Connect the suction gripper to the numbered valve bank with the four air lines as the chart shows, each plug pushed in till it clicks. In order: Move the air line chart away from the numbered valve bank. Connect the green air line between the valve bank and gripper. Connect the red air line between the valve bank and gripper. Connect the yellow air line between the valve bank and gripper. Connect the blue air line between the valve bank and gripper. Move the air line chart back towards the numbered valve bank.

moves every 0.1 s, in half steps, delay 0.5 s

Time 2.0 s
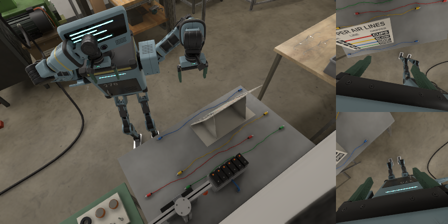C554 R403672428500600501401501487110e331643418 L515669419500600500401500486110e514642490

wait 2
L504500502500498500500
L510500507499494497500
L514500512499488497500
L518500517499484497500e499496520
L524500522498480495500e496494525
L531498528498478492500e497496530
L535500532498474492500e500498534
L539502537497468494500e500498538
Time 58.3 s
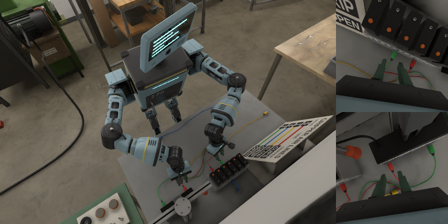C554 R495760316511595469405500468032e417689353 L552758352524594477431500428031e576697429

R494508520500536500500 L587506577501464501500e542502570
R495502518500538500500 L586502576500464500500e537500570
R496504520500536500500 L587506577501462499500e532502571
R496504520500536500500 L587506577501464499500e528502572
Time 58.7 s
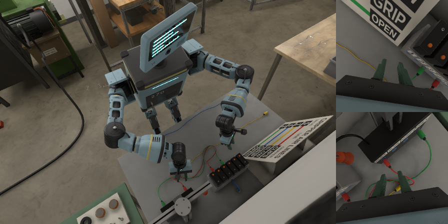C554 R494760320501594467400499495032e421688353 L571759369530594484452500412031e589696443

R495506518499536501500 L587506577501464499500e525504575
R495506518499536501500 L586504579500464500500e521504570
R495506521500538500500 L584504577500464500500e517504569
R496504520500538500500 L586502576501464499500e512502560
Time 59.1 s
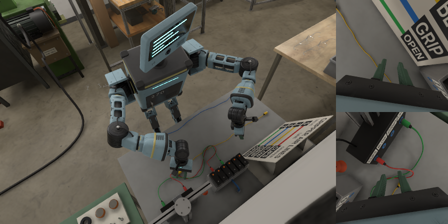C554 R493762324492594468403499523032e424688354 L590760385532594493478500403031e599696459

R496502520500536500500 L586502576500464497500e509502560
R495506521500536500500 L584506577501464499500e506504557
R496504520500536500500 L584506577501464499500e503504551
R498504518500534500500 L580504573499464499500
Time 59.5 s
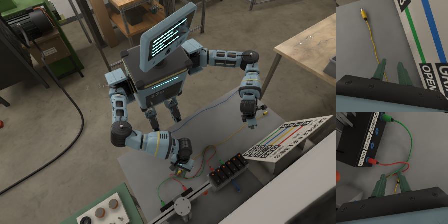C554 R492763328483594471412499548032e428688355 L609761402533594502505500400031e604696474

R496506517499532501500 L572506567500468500500
R497504514500524500500 L556502549501476499500
R498502510500516500500 L537500531501486499500
L516500515500494500500
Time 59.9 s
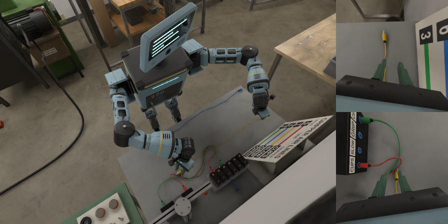C554 R491764333476594476429499570032e431689355 L627762419532594511532501405031e606697487

hold
R500500500500500500500
hold
R500502500500500500492 L500502500
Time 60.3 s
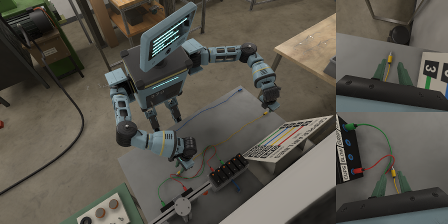C554 R490765336471594482445499584032e434690356 L641763431529594518551500414031e606698495

R500514500 L499514499500498497500
R501530501 L496528498500496497500
R501548501500498500500 L493548498500496500500
R503558500499498499500 L494560497500496500500
R501556501 L496558498
R501544501 L497542500499498499500e500506492
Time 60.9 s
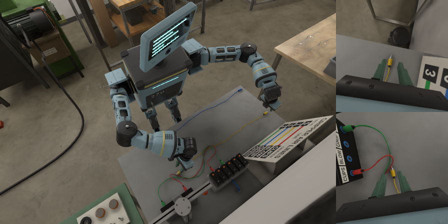C554 R490765336470594482447500585032e434690356 L642763433529594518552500415031e606699496

R500526500 L499526501
R500514500 L499512499
hold
L500504500
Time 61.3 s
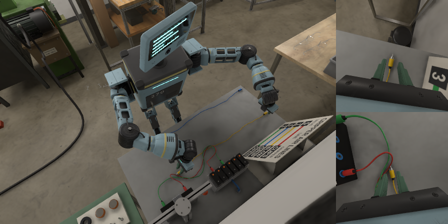C554 R491774337471594482446500584024e435696356 L641772432529594519555500416031e606702494

hold
R500506500
R500506500500500500476 L500504500501500501468
hold
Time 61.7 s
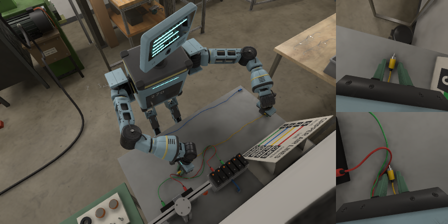C554 R491780337471594481446500584024e436699356 L641778432529594519556499417031e606703493

hold
L500504500500500500500
hold
hold
R506496500 L494492497
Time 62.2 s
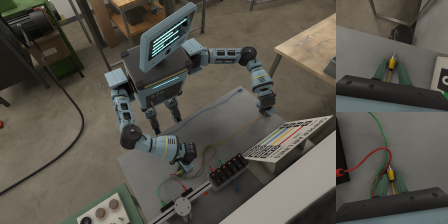C554 R491780337471594482446500584016e436699356 L641778432529594519556500417024e606703492

R511482503499498499500 L488480492
R515462505499494499500 L478460482500506500500
R510450505500490500500 L466452474500512500500
R497452497501480501500 L456454467500520500500
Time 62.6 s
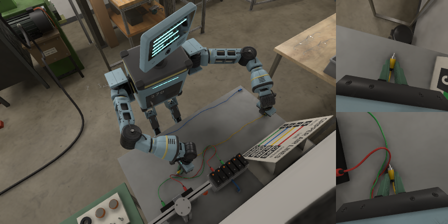C554 R491780337471594482446500584014e436699356 L641778432529594519556499417013e606703492

R488460487501470501500 L451460461500530500500
R480466478500466500500 L448466458501536501500
R474470475500464500500 L448470455501538501500e499484484
R471470475500462500500 L445470455500538500500
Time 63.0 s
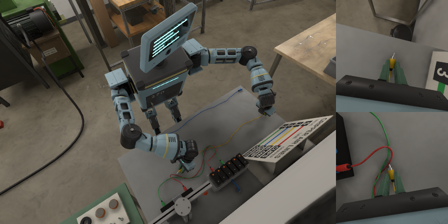C554 R493775338472594480444501583014e437697356 L637773430530594518553500415013e606702493

R473470476500462500500 L445470455500538500500
R473470476500462500500 L445472455500538500500
R476472476500462500500e455476498 L445472455499538501500
R478476476500462500500 L443476452500540503500
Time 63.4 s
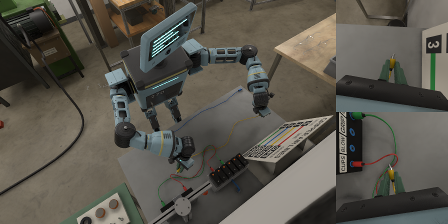C554 R490766335477594475427500568014e432691355 L626764421533594511532500405013e606699491

R483482478501464501500 L441484451501540501500e495486462
R490492477500464500500 L439494445500538500500
R495500477500462500500 L435502438500538500500
R497508479500462500500 L433508436500538500500
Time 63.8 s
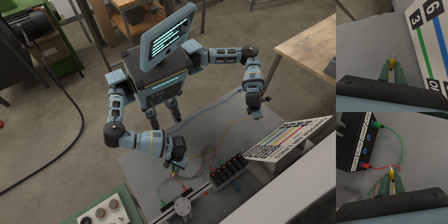C554 R484760330485594469410501545014e421686354 L615758412536593501504500400013e606697487

R499508479500462500500 L432508435500538500500
R499508479500462500500 L432508435499538501500e483498443
R499508479499462499500 L432508435499540501500e480496443
R499508479499462499500 L431508436500540500500e478500444
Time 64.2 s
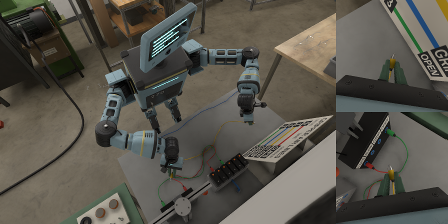C554 R481757325494594466402500518014e412684353 L602755400534594491475500403013e605694480

R498508480499462501500 L430510439500538500500e475504444
R498508480500462500500 L433508436497538500500e473504444
R501510480500464500500 L435510438497538500500
R505516479500468500500 L444518442500532500500
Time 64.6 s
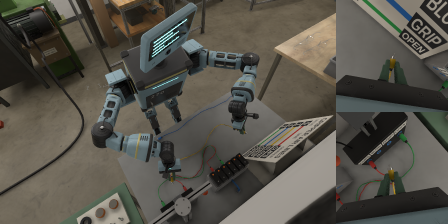C554 R481758320503594466400500493014e407685353 L589757388531594484451501413013e602695467

R509522478500474500500 L458522446500526500500
R517530477500484500500 L479530454500516500500
R521534478 L495536462
R519530485 L503530473499502501500
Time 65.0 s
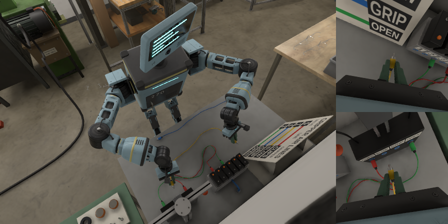C554 R481760315513594468408500462014e403687353 L572759372524594474426500433013e597695455

R512520489 L505520485
R506508495 L503508494
hold
hold
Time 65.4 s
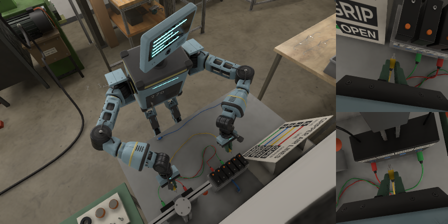C554 R483766311518594471415500447014e403691353 L565764361520594471416501446013e591698445

hold
R502504496501498501500 L504500499503500500500
R503504492503498503500 L507498496
R505504490 L507498493501500501500
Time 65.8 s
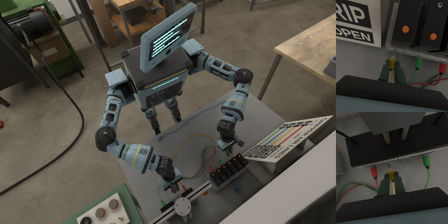C554 R485769309518594471415500447014e408694352 L566768358519594470416500446013e589702442

R505500490 L507500490
R505500490 L506500492
R506498489500500500500 L506500492
hold
hold
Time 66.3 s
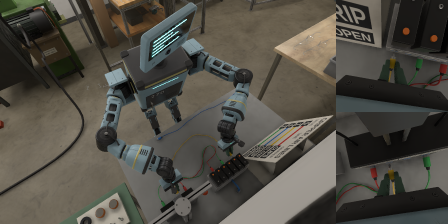C554 R486770308518594472415500447014e409695352 L566768358519594472415501447013e589701442

hold
R506502489 L506500492e496492496
R509500486 L509500486
R511500485 L511500485
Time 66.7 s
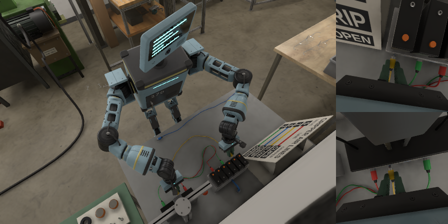C554 R486770307517595473416500446014e411695352 L567768357518594472415500447013e588702441

R511502482 L512502484
R512502481 L512502481
hold
hold
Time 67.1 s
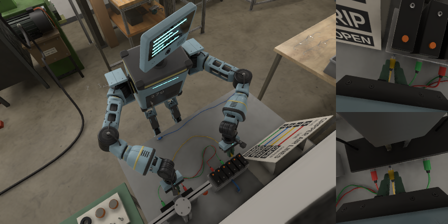C554 R487770306517595473416500447014e411695352 L567767357518594472415500447013e588701441

R509502486
hold
hold
R505502490 L506500492
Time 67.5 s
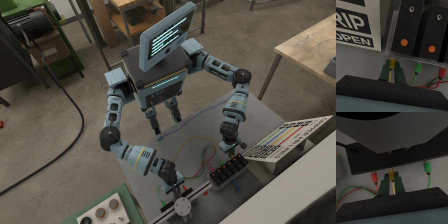C554 R487770305516595473415500447014e413696352 L568767355518595473415500447013e587701440

R503502494 L503500497
R501502499 L501500499
R499500501 L500500503
hold
hold
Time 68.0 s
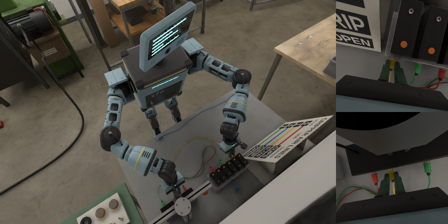C554 R487770305516595474415500447014e413696352 L568768355518595473416500447013e587701440

hold
hold
R499500501500500500512 L500500503501498499512
hold
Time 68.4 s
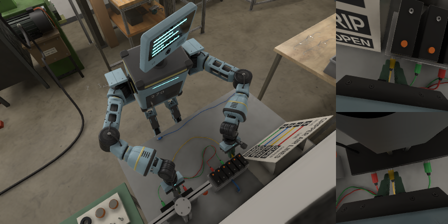C554 R487770305517595472415500447014e412695352 L568768355518594472416500447013e588701441

hold
hold
R501494501 L499494501
R500484503 L497484503
R495472510500502500500 L497470511500498500500
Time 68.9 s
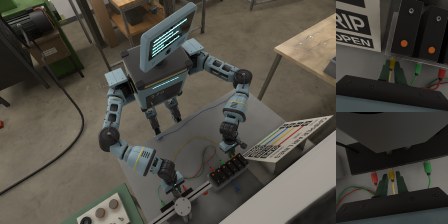C554 R487770305517595472415500447026e411695352 L568768355519594472416501446020e587701441

R491460519500506500500 L500458524500494500500
R487460531500512500506e479466503 L509460546500488500506
R484470545500520500500e479466503 L520472569500480500500e535476550
R481486559500528500500 L527486589500472500500
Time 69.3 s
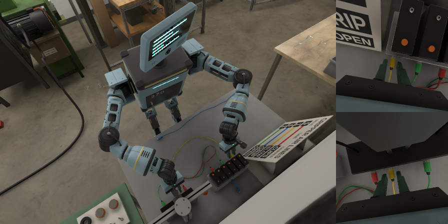C554 R487769306517595472416500447026e411695352 L568767356519594472416501446025e587701441

R479494566500534500500 L535494601500466500500
R476504568501536501500 L539504608501462501500
R476506571501536501500 L541506609501462501500
R476506571500536500500 L539506611501462499500e530498583
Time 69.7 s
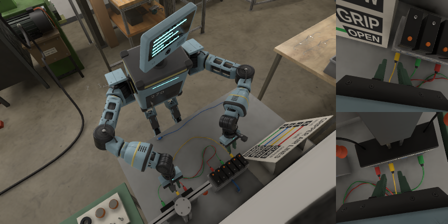C554 R485762309516594471413500451031e408690353 L568760361520594473419501442029e591697445

R477506573500538500500 L539504611501462499500e525496586
R479506571500538500500 L539504611500462500500e519502589
R479506571500538500500 L539506611501462501500
R476506571501536501500 L539508611503462500500
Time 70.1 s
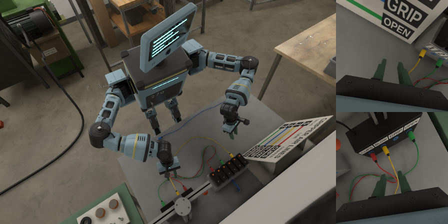C554 R480760325508594468403500475032e404686353 L576758385527594479437500422031e599695460

R477504573500536500500 L539504611501462499500
R477506573500538500500e521496499 L539504611501462499500
R477506573500538500500e524496500 L538504612500462500500
R477504573501538501500e527500500 L538504612500462500500
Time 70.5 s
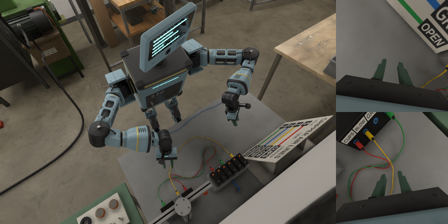C554 R476761338500594466400500499032e403684354 L584759406532594485458500409031e605695479

R478506574501536501500 L538504609501462499500
R478506574500536500500 L538504609503462500500
R477504573500538500500 L538504609500464500500
R476504574500538500500 L536504611500464500500
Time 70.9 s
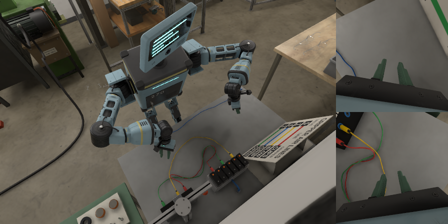C554 R471762354491594467404500527032e406684354 L592760430534594495485500401031e606698502

R478506574500538500500 L536504611501462499500e442512597
R480506570500536500500e537508502 L535504606501464499500e441516584
R480506564501532501500e535506503 L533504595500468500500e443514571
R485504552501526501500 L526504576500474500500
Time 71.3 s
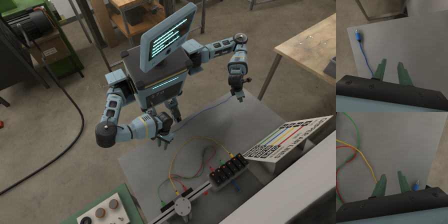C554 R466763372482594471416500555032e412685353 L601761457534594506517500401031e600700525

R489502535500518500500 L518502552501482499500
R494502520500510500500 L510500529501490499500
hold
L500500503
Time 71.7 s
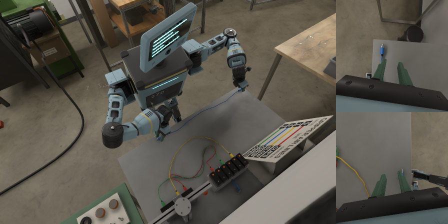C554 R461764387475594477434500575032e419687353 L609762480531594514543500409031e587703546

hold
hold
R503512500500502500500 L497514497500498500500
R503528500500504500500 L496532496
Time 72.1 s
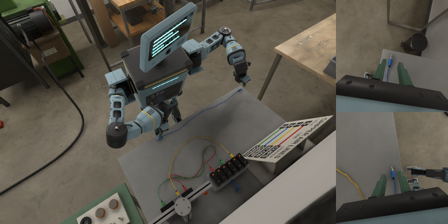C554 R459765394472594480443500582032e423689354 L612763490530594518553500415031e580704555

R504546499500506500500 L496552496
R506558500500508500500 L494562497499498501500e512504486
R506556500500506500500 L494558497e512506486
R503542500 L496544498500500500500
R500526500 L497526500
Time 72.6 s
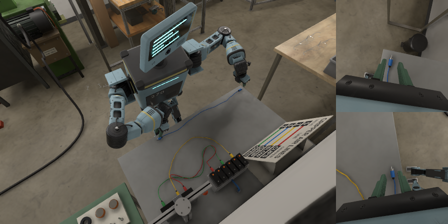C554 R459765394472594481443500582032e423689354 L612763490530594518553500415031e580703555

R500512500 L499512499
R500508500
hold
hold
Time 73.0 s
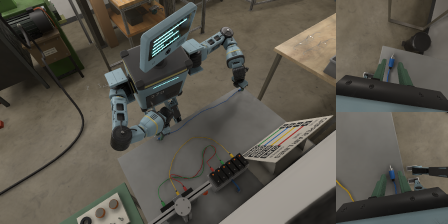C554 R460777394470594482448500585032e426697353 L611775489529594518555500416031e582704552

R500506500
R500502500501502499469 L500504500501500501468
hold
R500502500500500500500 L498504504
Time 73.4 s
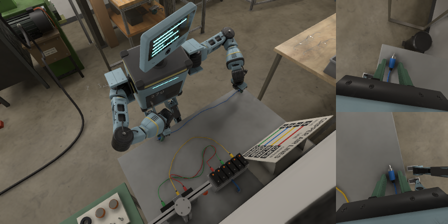C554 R460780394470594482448500585031e426699354 L610779488529594519554500416031e584703551

hold
hold
hold
hold
hold
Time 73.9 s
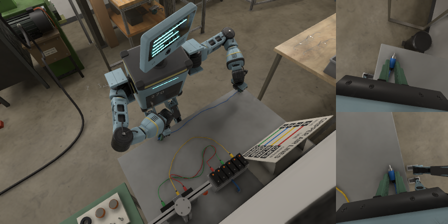C554 R460780394471594483449500586014e426699353 L611779488529594519554500416014e584703550

R504492504 L493494501
R510480507 L487482495
R518464499500496500500 L481464477500504500500
R520456487500492500500 L475456458499508501500
R519458464500486500500 L470458432500514500500
R514466444500478500500 L468464412500520500500
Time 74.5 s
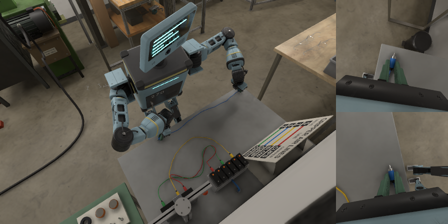C554 R460780394471594482448500586014e426699354 L611779488529594518554500416013e584703551

R513472428500474500500e462464497 L467472400500526500500
R510476420500472500500e458466498 L468476394500528500500
R508476417500470500500 L469478393500530500500
R508476417499470499500 L469478390499530501500
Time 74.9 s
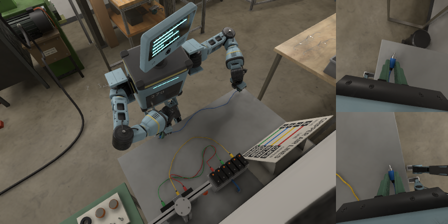C554 R463774394471594482446500584014e427695354 L607774485529594518553500415013e585703549

R509478418499472499500 L468478391499530501500e533478388
R511478417499472501500 L469478393500530500500e525474388
R511476417499470501500 L469476393500528500500
R508478417500470500500 L468478391499528501500
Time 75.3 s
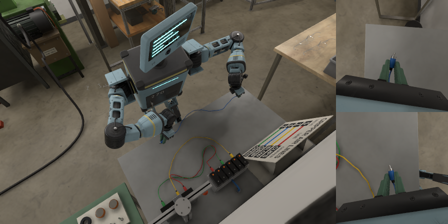C554 R466767379475594477431500573014e420688353 L600766463532594513536500407013e598701531

R509478418499470499500 L466478390499530501500
R508480422499470499500 L462482394500530500500
R507486431500470500500 L456486399500530500500e486482402
R505492441500468500500 L446492403497530500500e479482403
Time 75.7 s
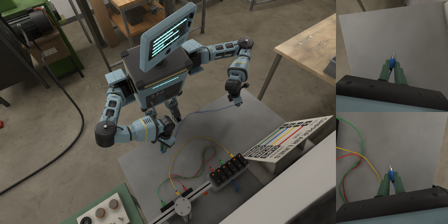C554 R468761361481594472417500556014e411684353 L593760440534594505514500401013e605697507

R502500449499468501500e483498502 L437498408497532500500
R502504455499468499500 L430504412499532501500
R503504459499468499500 L427504412499532501500
R500510462500470500500 L424510412500532500500
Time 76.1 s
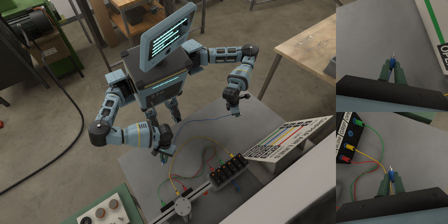C554 R470757344488594468407500537014e404683354 L586756416534594498492501400013e606694483

R502506460500468500500 L424508412499532499500
R502506460500468500500 L424506412499532501500e448504420
R502506460500468500500 L424506412499532501500e442498425
R502506460500468500500 L426506413500532500500
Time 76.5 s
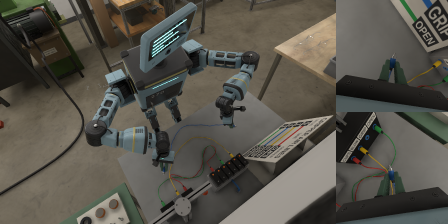C554 R471756332496594466401500513014e400683354 L573755396533594489469500405013e600691463

R500504459499468499500 L426504413497532500500
R500512462500470500500 L424510415499532501500
R502508460500470500500 L426506413497532500500
R503508462499470501500 L429508413499530499500e423508446
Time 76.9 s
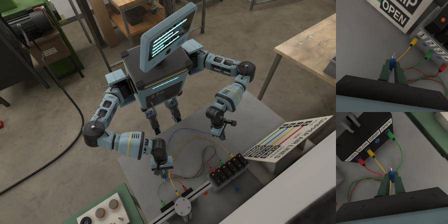C554 R471758323504594466401500490014e396685355 L556757376529594482448500415013e590692444

R506514465500474500500 L441516421499526499500
R513522467499480499500 L458522433499520501500
R518530470499488499500 L481532447499512501500
R521534475500494500500 L499534460
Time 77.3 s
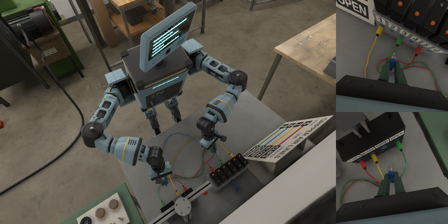C554 R471760316511594467405500469014e394687355 L542758360525594477431500428013e576694429

R518528484 L507530475
R510518491 L506518486
R504508496 L503508494
hold
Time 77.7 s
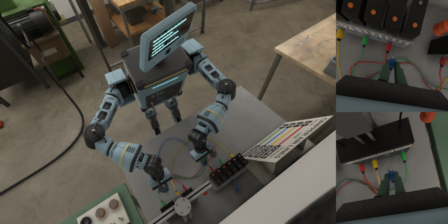C554 R473763307518594470414500449014e396690354 L527761341519594472417500445013e560698419

hold
hold
R500502494501500501500 L506502500501500501500
R500502489503500503500 L510502499
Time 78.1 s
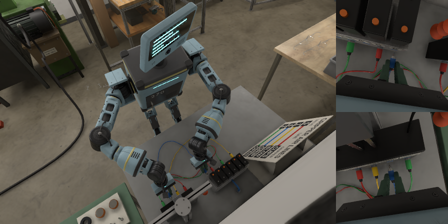C554 R476769303518594471415500447014e401694353 L527767334518594471416500446013e555703416

R503502489 L512502495501500501500
R506500489 L507500493
R505500490 L503500492
R505500490 L506500492
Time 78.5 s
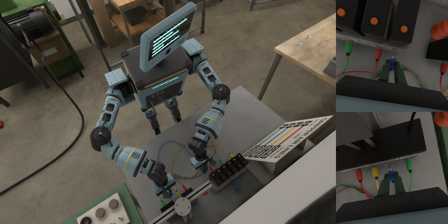C554 R476769303518594471415500447014e401695353 L527768334518594471416500446013e554703416

L505500493
R505500493 L505500493
hold
hold
